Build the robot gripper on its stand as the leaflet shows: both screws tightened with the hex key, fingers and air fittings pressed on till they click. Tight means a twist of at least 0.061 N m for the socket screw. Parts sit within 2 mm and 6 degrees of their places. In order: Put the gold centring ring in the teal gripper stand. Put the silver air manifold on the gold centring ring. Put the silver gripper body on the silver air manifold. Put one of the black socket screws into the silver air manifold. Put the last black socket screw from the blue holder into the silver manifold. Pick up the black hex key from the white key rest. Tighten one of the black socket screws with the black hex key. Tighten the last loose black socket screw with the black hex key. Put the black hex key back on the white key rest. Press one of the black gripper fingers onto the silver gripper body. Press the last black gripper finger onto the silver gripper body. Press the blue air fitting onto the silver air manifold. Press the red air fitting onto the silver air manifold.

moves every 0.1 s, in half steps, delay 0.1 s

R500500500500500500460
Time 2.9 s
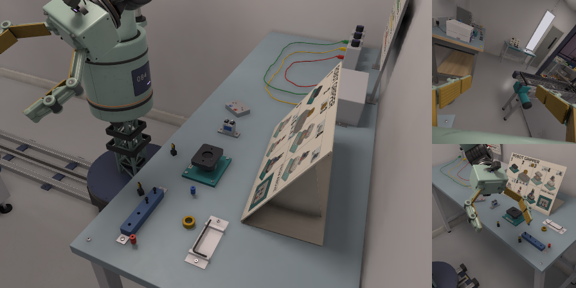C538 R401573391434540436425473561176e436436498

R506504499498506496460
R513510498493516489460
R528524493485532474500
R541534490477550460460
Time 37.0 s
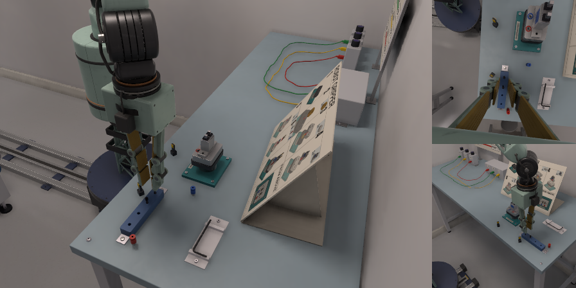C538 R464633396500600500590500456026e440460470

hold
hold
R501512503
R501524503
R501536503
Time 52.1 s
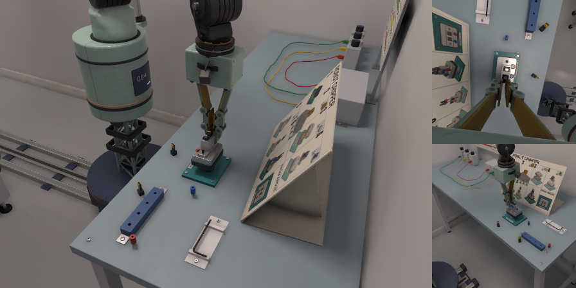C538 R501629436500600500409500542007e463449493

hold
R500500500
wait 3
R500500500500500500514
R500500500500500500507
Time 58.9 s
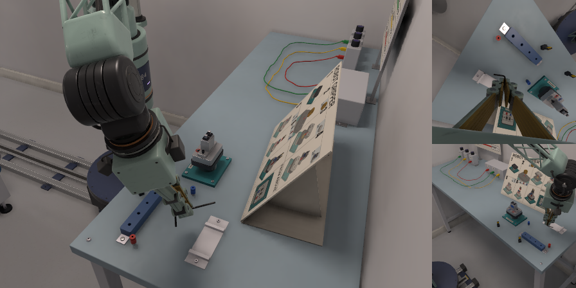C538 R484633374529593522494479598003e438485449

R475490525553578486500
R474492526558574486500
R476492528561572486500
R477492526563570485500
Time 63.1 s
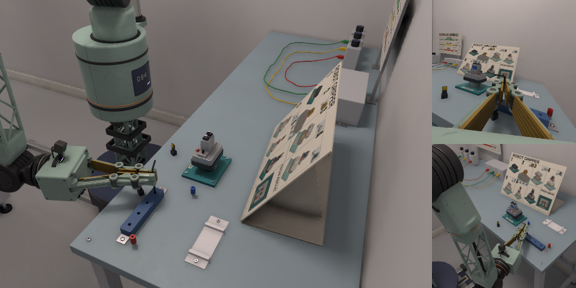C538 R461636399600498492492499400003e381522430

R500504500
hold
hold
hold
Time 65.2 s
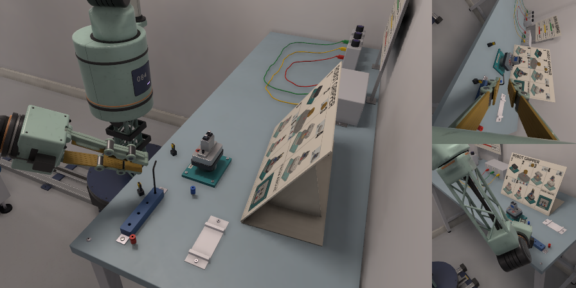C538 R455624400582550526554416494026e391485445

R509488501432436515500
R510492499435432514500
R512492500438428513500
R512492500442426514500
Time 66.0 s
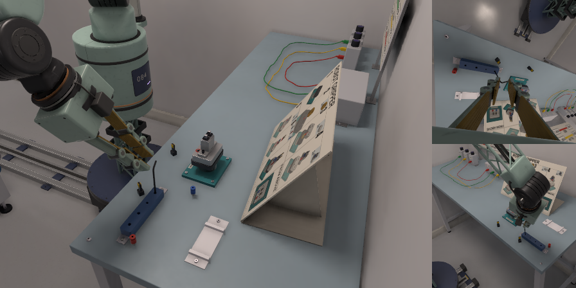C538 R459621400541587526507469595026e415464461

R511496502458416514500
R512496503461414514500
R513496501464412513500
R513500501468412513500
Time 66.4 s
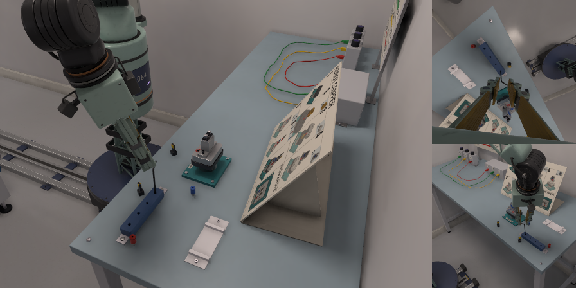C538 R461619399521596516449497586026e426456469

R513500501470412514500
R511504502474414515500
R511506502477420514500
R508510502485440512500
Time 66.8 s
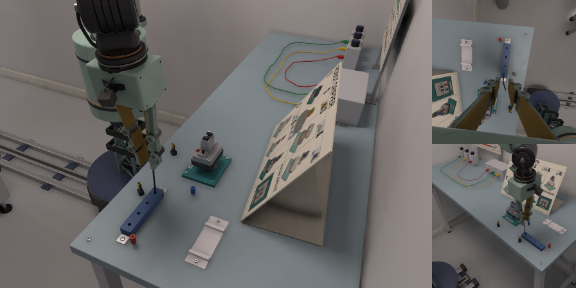C538 R464619399506600503407504537026e435452476

R505510503492464509500
R502508501497482505500
R502504501
hold
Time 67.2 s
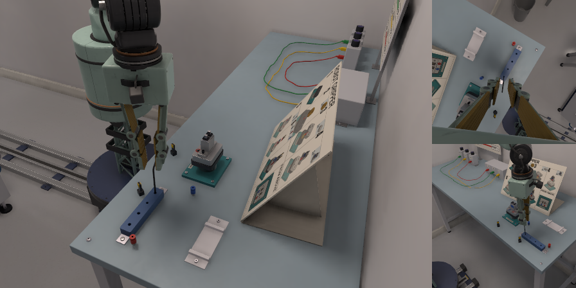C538 R465621399500600497400500506026e439451479

R500502500500500500500
hold
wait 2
R499506502498500499500
R501516503497500501500
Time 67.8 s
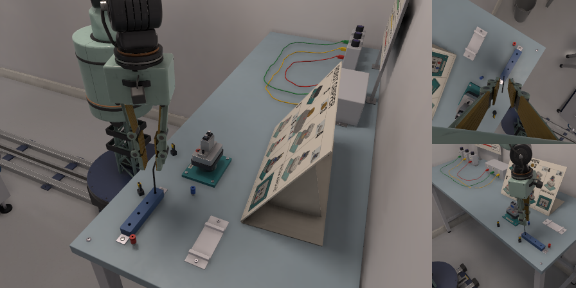C538 R465621399500600497400500505026e439451479

R502526504494500501500
R502534504493500503500
R500532504
R502524501497500501500
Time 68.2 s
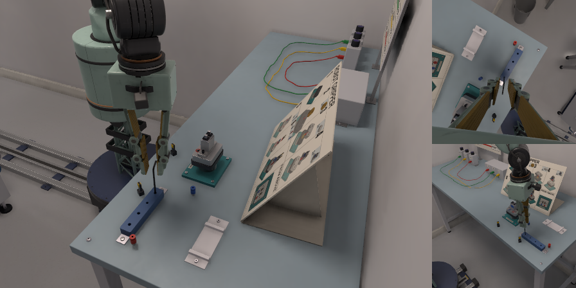C538 R465626400499600494400499505026e440452478

R501514498
R500508500
hold
hold
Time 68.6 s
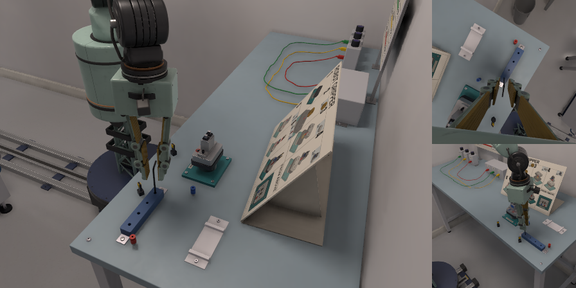C538 R465630400498600493400499505026e441454476

R500500500500500500474
hold
hold
hold
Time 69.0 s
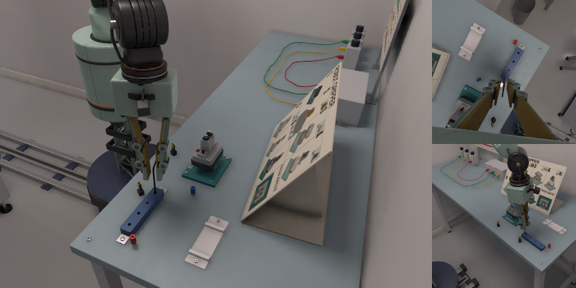C538 R465630400498600493400499505013e441454476

hold
hold
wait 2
R497498493508500498500
R496492488515500498500
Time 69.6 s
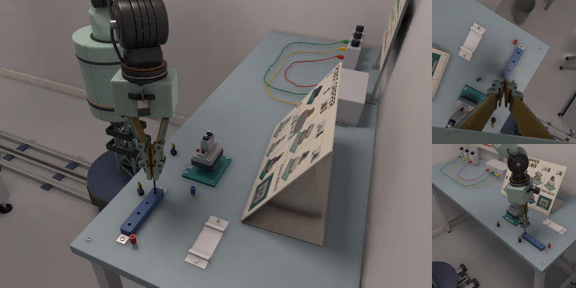C538 R465630400498600493400499505003e441454476

R497482489514500497500
R502468497
R512454507498508499500
R524448517500516500500
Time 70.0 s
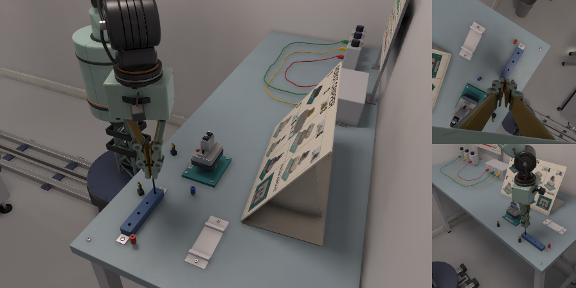C538 R465627398500600501400500505003e439455474

R545446534502530501500
R565444547502544501500
R579446558502554501500
R584452561502556501500
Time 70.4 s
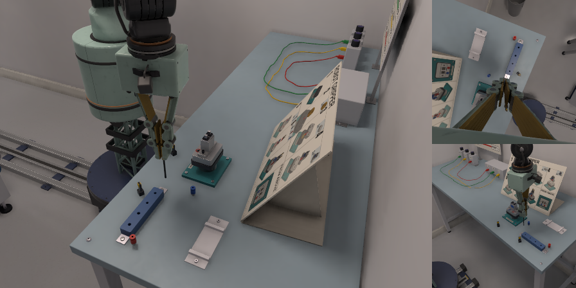C538 R474615405500600500404500526003e442448483

R583462560503556499500
R578472557504552498500
R555490541502538497500
R533504523502522497500
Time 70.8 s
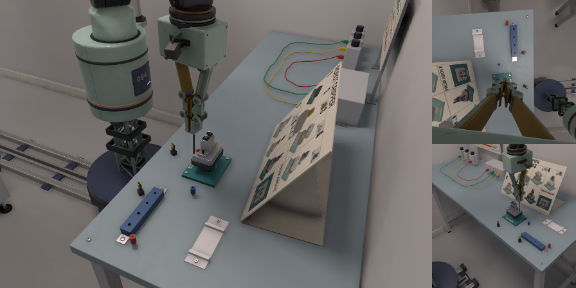C538 R491607417499600499422500563003e451442495

R515508509502510497500
hold
R500500500501502498500
hold
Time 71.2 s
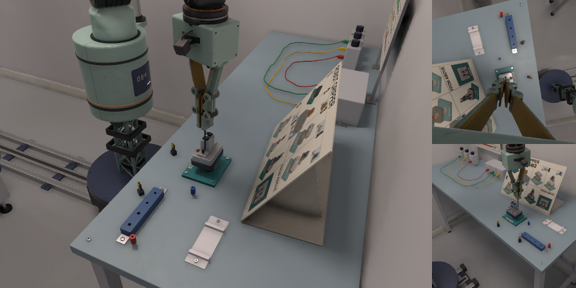C538 R496607420500600500429500570003e453443496

hold
hold
hold
R498506503
R494510506
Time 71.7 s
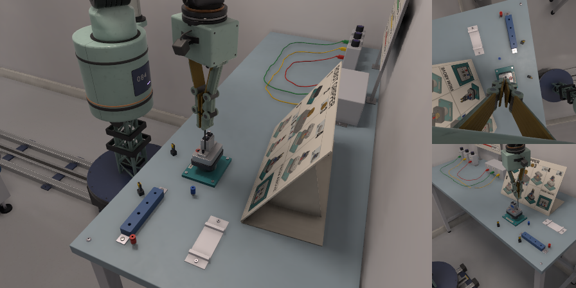C538 R496607420500600500429500571003e453443496

R494510506
R495506504
R498502503502500501500
hold
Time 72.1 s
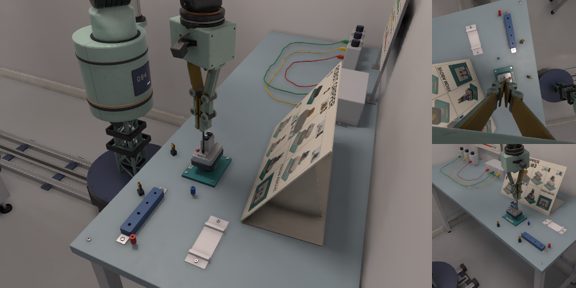C538 R495609421501600500429500571003e452443495

R500500500
hold
hold
R500506500
R500510500
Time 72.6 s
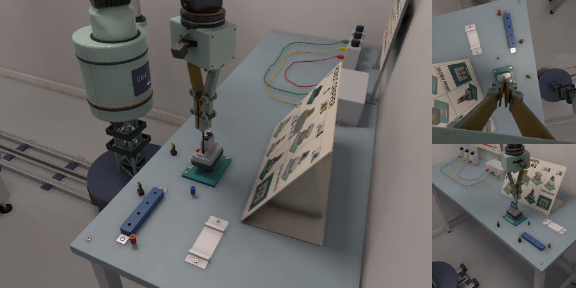C538 R495609421500600501429500571003e453443495

hold
R500502500
R500502500
hold
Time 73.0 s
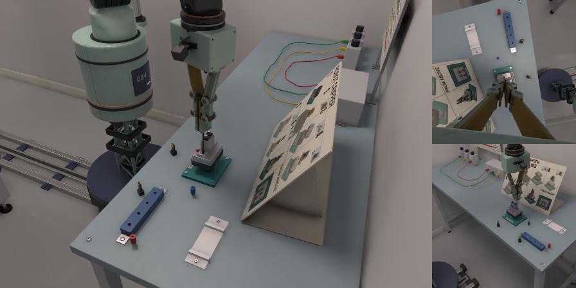C538 R495610421500600501429500571003e453443495

R500502500500506500500
R500502500500534500500
R500502500500564500500
R500502500500580500500
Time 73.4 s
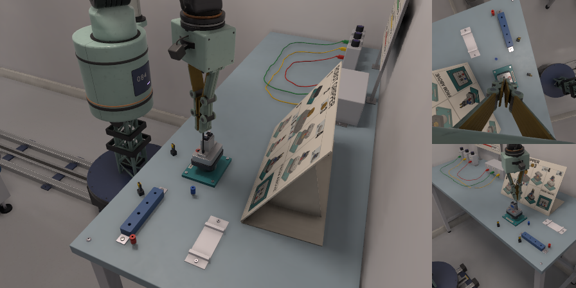C538 R495610421500600500442500581003e453443495

R500502500500582500500
R500502500500582500500
R500502500500582500500
R500502500500584500500
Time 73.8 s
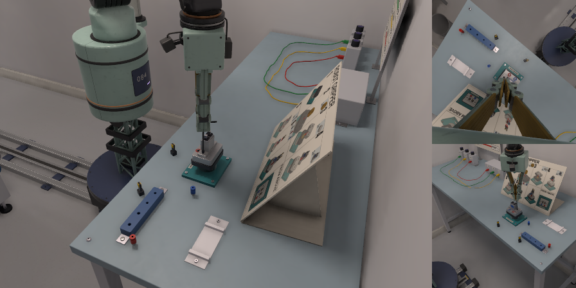C538 R495610421500600500498500600003e453443495

R500502500500584500500
R500502500500582500500
R500502500500582500500
R500502500501584498500
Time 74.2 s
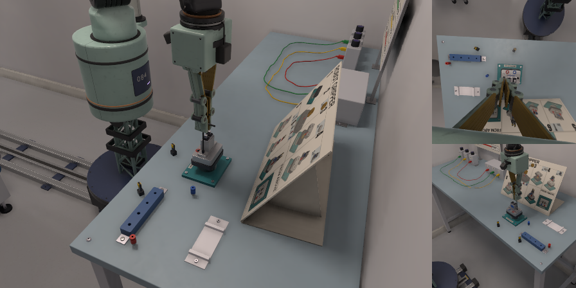C538 R495610421500600499556500583003e453443495

R500502500501584498500
R500502500500582500500
R500502500500582500500
R500502500500582500500
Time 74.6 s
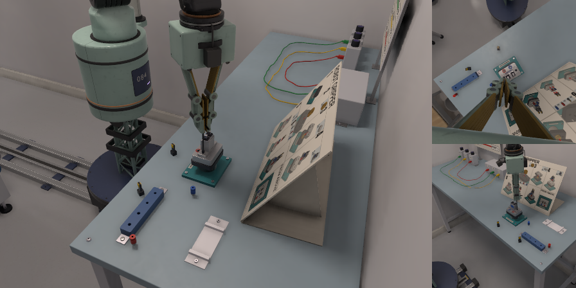C538 R495610421500600499593500536003e453443495

R501502498501582498500
R501502498503582499500
R500502500500584500500
R500502500500584500500
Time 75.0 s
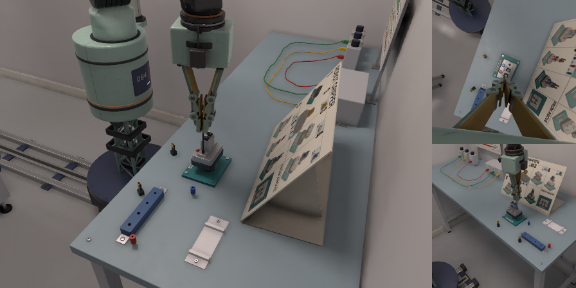C538 R495610421500600500597500477003e453443495

R500502500500582500500
R500502500501582498500
R500502500500582500500
R500502500500582500500
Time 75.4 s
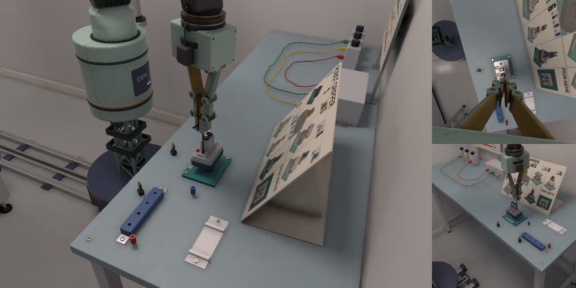C538 R495610421500600499566500425003e453443495

R501502498500582500500
R500502500501582498500
R500502500501580498500
R500502500501582498500
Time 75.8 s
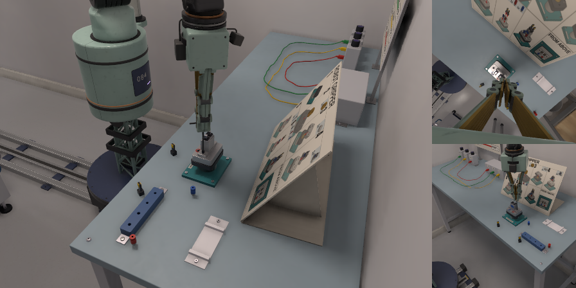C538 R495610421499600500512500401003e453443495

R500502500500582500500
R500502500500582500500
R500502500500584500500
R500502500500576500500
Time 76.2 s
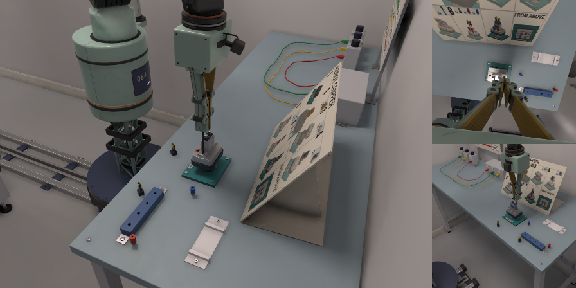C538 R495610421499600500453500412003e453444495

R500502500500554500500
R500500500500530500500
R500492500500506500500
R500488500500480500500
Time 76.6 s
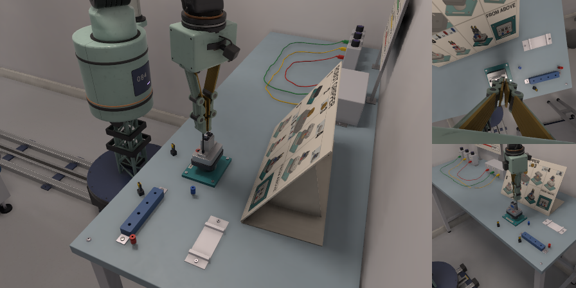C538 R495610421499600501426500433003e453444494

R500490500498448499500
R500498500498426499500
R500500500500418500500
R500500500502418501500
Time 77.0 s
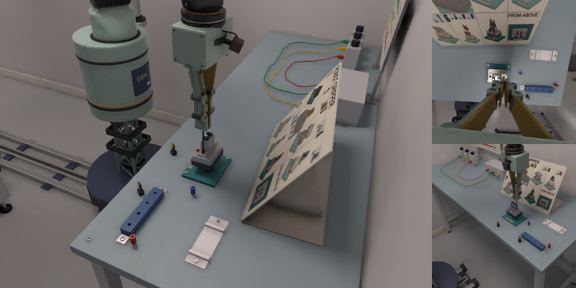C538 R495609421499600500459499409003e453443496

R500500500502418501500
R500500500500418500500
R500500500500420500500
R500500500500420500500
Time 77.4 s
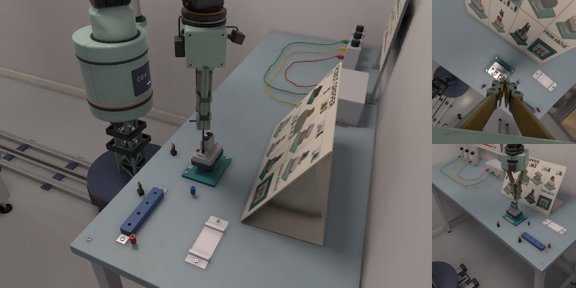C538 R495609421499600500518500402003e453443496

R500500500500418500500
R500500500500418500500
R500500500500420500500
R500500500500420500500
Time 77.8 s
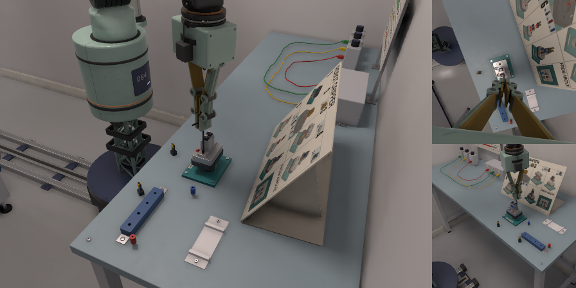C538 R495609421499600499570500429003e453443496

R500500500500418500500
R500500500500418500500
R500500500500418500500
R500500500500418500500
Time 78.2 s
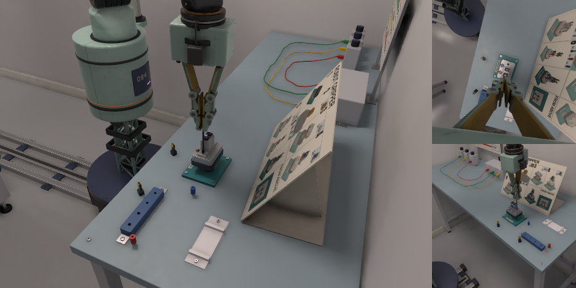C538 R495609421500600499598500482003e453442496

R501500498500418500500
R501500498500420500500
R500500500500420500500
R500500500500418500500
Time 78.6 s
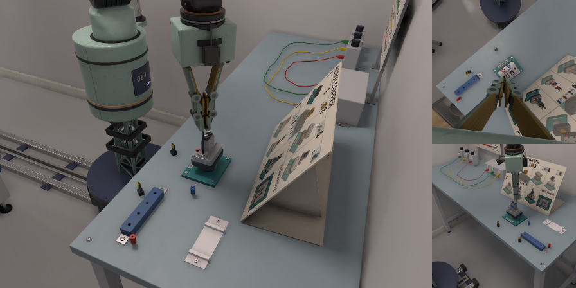C538 R495609421500600499591500541003e453443496

R500500500500418500500
R500500500500418500500
R500500500500418500500
R500500500500418500500
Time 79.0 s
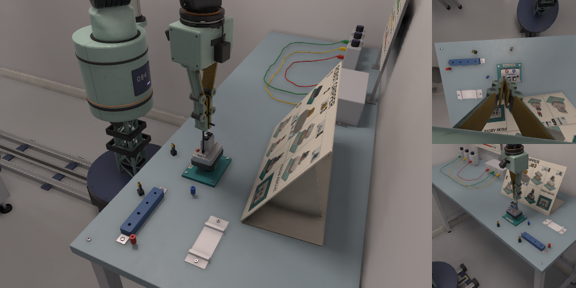C538 R495609421501600500551500586003e452443496

R500500500500420500500
R500502500500420500500
R500502500500418500500
R500500500500434500500
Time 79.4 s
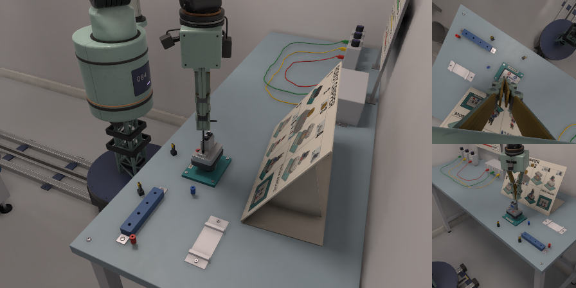C538 R495609421501600500494500600003e452443495

R499500502500466500500
hold
R500500500
R500498500500500500500
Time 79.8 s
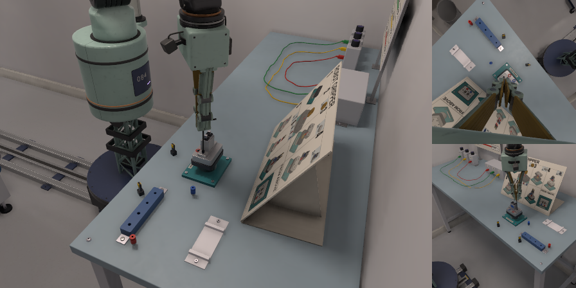C538 R495609421501600500471500596003e452443495

hold
R500500500
R500504500
R500508500500498500500
R498510499
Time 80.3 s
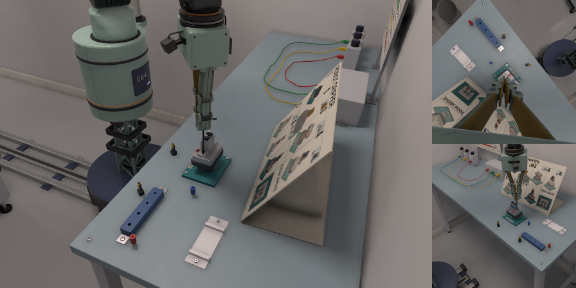C538 R495609421501600500471500596003e452443495

hold
hold
R500502500500534500500
R500502500499570502500
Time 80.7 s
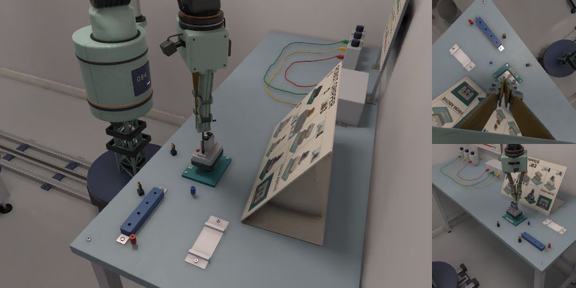C538 R494610421501600500470500596003e452443495

R500502500499584502500
R500502500500584500500
R500502500500582500500
R500502500500582500500
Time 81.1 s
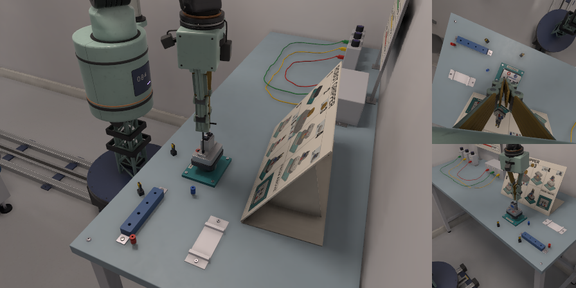C538 R495610421501600499525500597003e453443495

R500502500502582501500
R500502500500582500500
R500502500500580500500
R500502500500580500500
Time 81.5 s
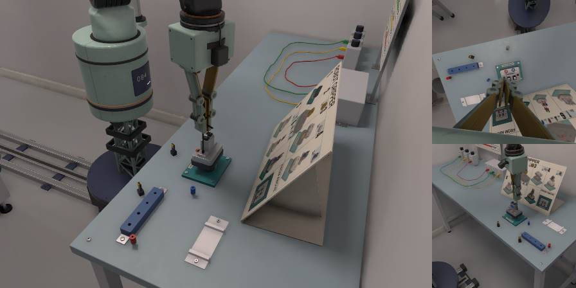C538 R495610421500600500575500566003e453443495

R500502500500582500500
R500502500500582500500
R500502500500580500500
R501502498501580498500
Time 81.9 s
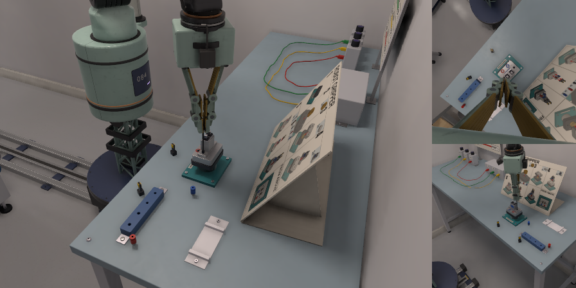C538 R495610421500600499599500512003e453443495

R500502500501580498500
R500502500500582500500
R500502500500582500500
R500502500500582500500
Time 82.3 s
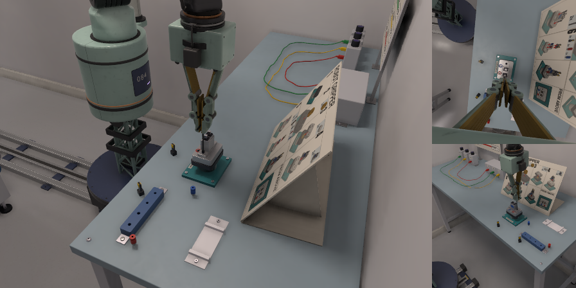C538 R495610421500600499589500454003e453443495

R500502500500582500500
R500502500500584500500
R500502500500584500500
R498502499501584498500
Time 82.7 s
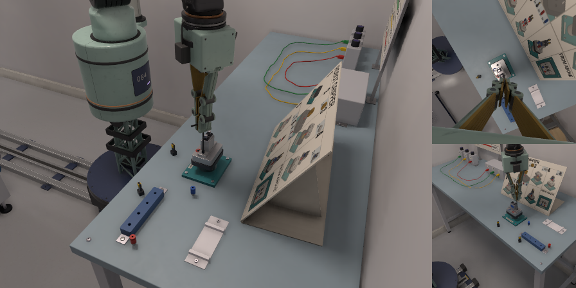C538 R495611421499600499545500411003e453443495

R500502500501584498500
R500502500500584500500
R500502500499584502500
R500502500500584500500
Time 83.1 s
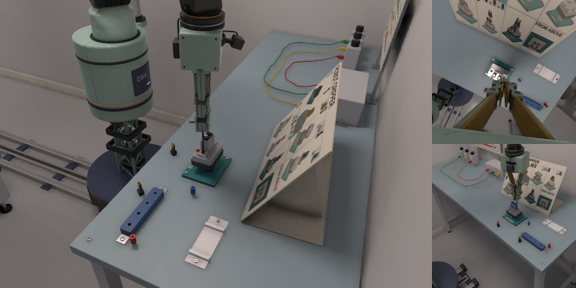C538 R495611421500600500485500401003e453443495

R500502500501584498500
R500502500500572500500
R500502500500550500500
R500498500500524500500
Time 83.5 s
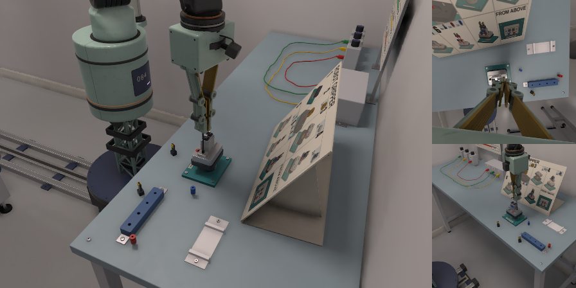C538 R495611421500600500432500426003e453444495

R500492500500502500500
R500488500500472500500
R500490500500442500500
R500498500500422500500
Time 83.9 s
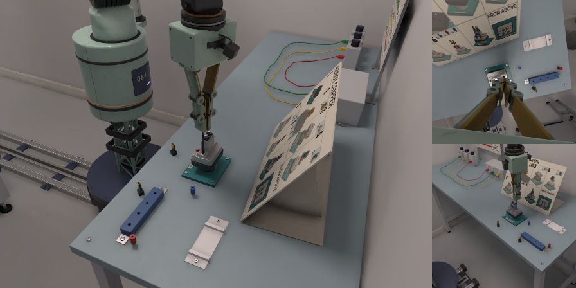C538 R495609421500600500431500428003e453443495

R500502500500416500500
R500500500500418500500
R500500500500420500500
R500500500500420500500
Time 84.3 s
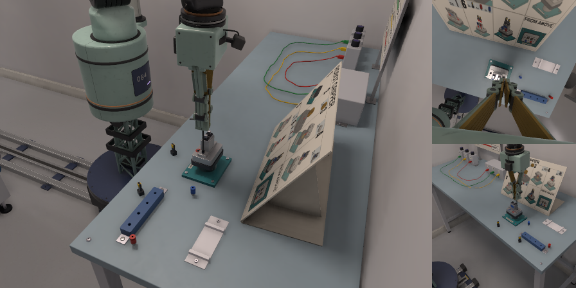C538 R495609421500600500483500402003e453443495

R500500500500418500500
R500500500500418500500
R500500500500418500500
R500500500500420500500
